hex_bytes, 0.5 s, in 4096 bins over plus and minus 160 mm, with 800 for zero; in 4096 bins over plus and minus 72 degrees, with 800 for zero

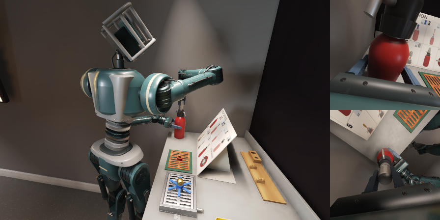R 132 298 1072, 1 100 0, -74 0 -67, 33. L 137 474 1072, 97 18 -18, -18 0 -98, 83. Base. Camera 573, 1 31 95, 100 -4 0

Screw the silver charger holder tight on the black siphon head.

8047F681C8057FD7499A780080080080080080056A800800800
